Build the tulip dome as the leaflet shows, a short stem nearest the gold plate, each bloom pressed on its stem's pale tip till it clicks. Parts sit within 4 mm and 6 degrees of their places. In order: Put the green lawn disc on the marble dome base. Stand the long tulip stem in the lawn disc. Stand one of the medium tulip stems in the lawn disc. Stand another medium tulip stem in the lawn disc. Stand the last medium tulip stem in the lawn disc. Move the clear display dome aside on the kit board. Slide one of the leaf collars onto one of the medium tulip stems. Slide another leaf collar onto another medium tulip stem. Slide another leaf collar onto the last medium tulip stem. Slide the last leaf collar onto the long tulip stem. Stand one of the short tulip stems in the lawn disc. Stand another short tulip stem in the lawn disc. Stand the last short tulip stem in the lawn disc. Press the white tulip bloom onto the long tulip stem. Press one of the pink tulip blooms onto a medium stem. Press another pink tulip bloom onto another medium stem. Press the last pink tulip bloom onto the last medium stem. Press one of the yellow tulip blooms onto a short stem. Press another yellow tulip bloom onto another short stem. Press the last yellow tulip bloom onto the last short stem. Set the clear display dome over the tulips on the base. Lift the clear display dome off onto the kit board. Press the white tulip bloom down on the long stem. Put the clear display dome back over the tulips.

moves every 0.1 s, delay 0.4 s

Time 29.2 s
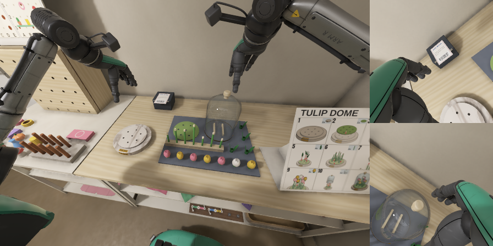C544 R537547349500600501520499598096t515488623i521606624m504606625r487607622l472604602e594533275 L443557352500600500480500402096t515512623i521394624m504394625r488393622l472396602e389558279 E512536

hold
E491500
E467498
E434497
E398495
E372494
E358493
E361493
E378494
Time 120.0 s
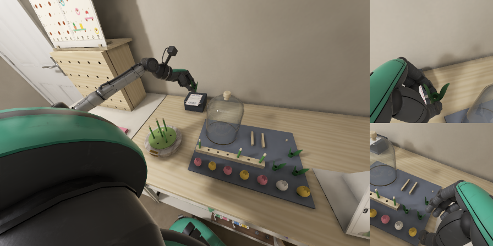C545 R588555270459591512528500596030t515524625i521569626m504570625r488570622l472572609e606542161 L496577382558579478464501407003t516466624i516440625m507456565r490458558l479459553e403559308 E542538

L454521467m500500499l500500499e495526452
L456521467t501489497e497521454
L464517472499502500500e498514462
L474512480
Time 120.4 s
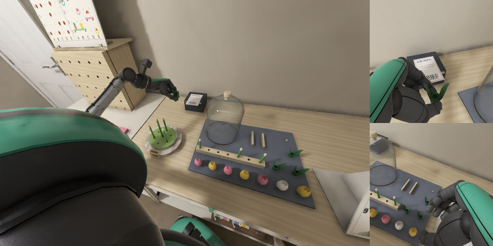C544 R589555270459591512528500596030t515524625i521569626m504570625r488570622l472572609e606542161 L475583373558579478464501407003t516466624i516440625m507455564r490457557l478459552e400574291 E542538

L487507490
L496503496t501493498i501507498
Lt501496499i501505499m500500501
Lm500500502r500500501l501500501
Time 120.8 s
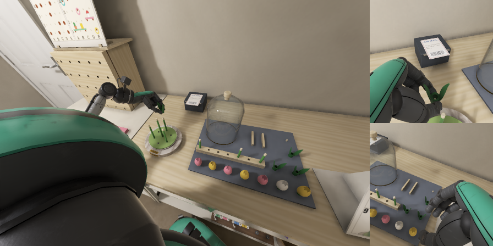C544 R589555270459591512528500596030t515524625i521569626m504570625r488570622l472572609e606542161 L460590362557579477462501407003t516466624i516441625m507455563r490457556l478459551e399581275 E542538

Lm500501503r500501502l501501502
hold
hold
L501500499
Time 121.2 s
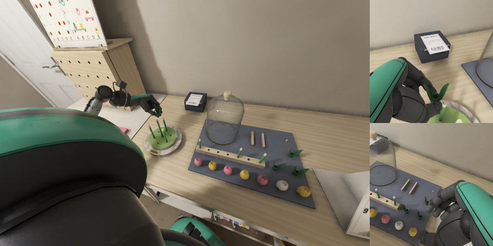C544 R588555270459591512528500596030t515524625i521569626m504570625r488570622l472572609e606542161 L459590360557579477462500408003t516466624i516440626m507455564r490457556l478459551e399581274 E542538

L503500497
L504501496
L505501496
L504501497
L504500497
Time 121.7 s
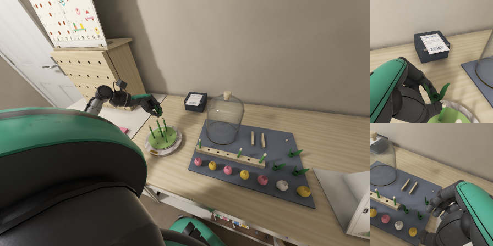C544 R588555270459591512528500596030t515524625i521569626m504570625r488570622l472572609e606542161 L459590360557579477462500408003t516466624i516440626m507456566r490458558l479460553e399581273 E542538

L504500496
L504501496
L503503497
L502504498
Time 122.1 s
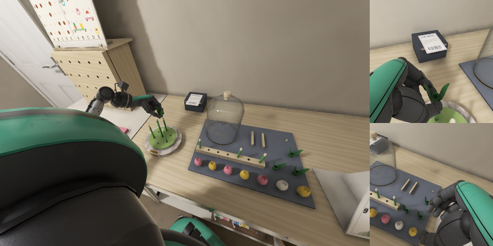C544 R589555270459591512528500596030t515524625i521569626m504570625r488570622l472572609e606542161 L461591359557579477462500408003t516466624i516440626m507456566r490458558l479460553e399582272 E542538

L501505499
L500505500
L500505500
L500504500
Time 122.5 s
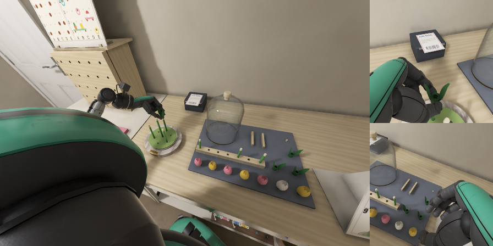C544 R588555270459591512528500596030t515524625i521569626m504570625r488570622l472572609e606542161 L462592357557579477462500408003t516466624i516440626m507456566r490458558l479460553e400582271 E542538

L500503500
hold
hold
hold
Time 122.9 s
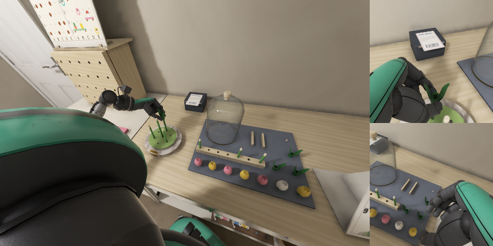C544 R588555270459591512528500596030t515524625i521569626m504570625r488570622l472572609e606542161 L462594357557579476462500408003t516466624i516440626m507456566r490458558l479460553e400583271 E542538

L500504499500497500500
L499508499500495500500
L499512498500493500500
L499513498500492500500
L500516498500493500500
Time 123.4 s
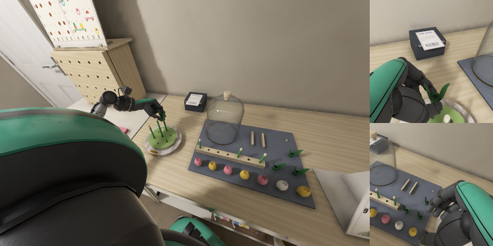C544 R589555270459591512528500596030t515524625i521569626m504570625r488570622l472572609e606542161 L462595357557579477463500407003t516466624i516440626m507456566r490458558l479460553e400583270 E542538

L500520499500494500500
L500525499
L500529500
L500528500
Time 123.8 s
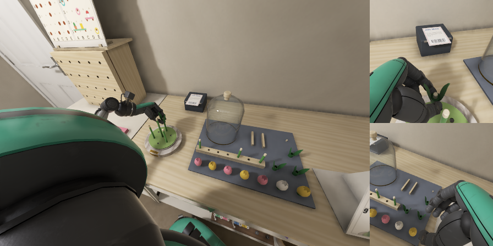C544 R589555270459591512528500596030t515524625i521569626m504570625r488570622l472572609e606542161 L462600357559579483472500404003t516466624i516440626m507456566r490458558l479460553e402585265 E542538

L499523500
L499513500
hold
hold
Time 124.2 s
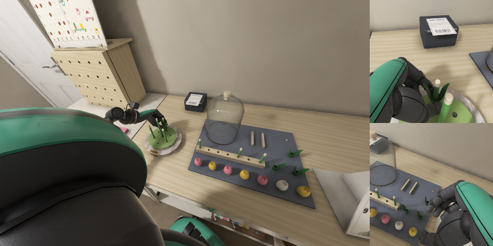C544 R588555270459591512528500596030t515524625i521569626m504570625r488570622l472572609e606542161 L462611357560579485475500403003t516466624i516440626m507456566r490458558l479460553e404587261 E542538

hold
L500500500t500498499i500503499
Lt500501500i500501500
Li500499500
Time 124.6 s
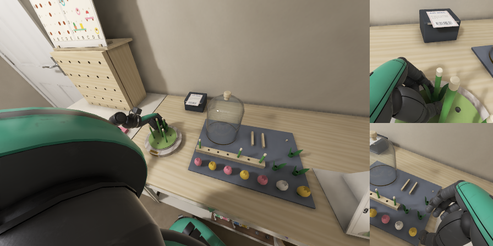C544 R588555270459591512528500596030t515524625i521569626m504570625r488570622l472572609e606542161 L462614357560579485475500403003t516466624i516440626m507456566r490458558l479460553e405588261 E542538

Lt500501500i500498500
Lt500502500i500497500
Lt500503500
Lt500504500i499497500m500500501r500500501l500500501
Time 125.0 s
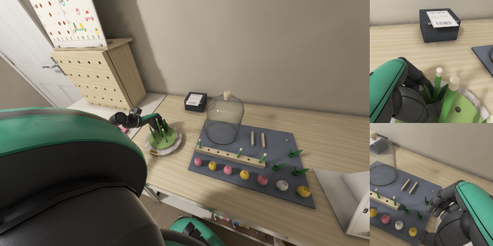C544 R589555270459591512528500596030t515524625i521569626m504570625r488570622l472572609e606542161 L462614357560579485475500403005t516467624i516439626m507456566r490458558l479460553e405588261 E542538

L499500500m500500502r500500503
L493499501r500500504l500500502
L486497503m500500502
L481494505m500500502l500500502
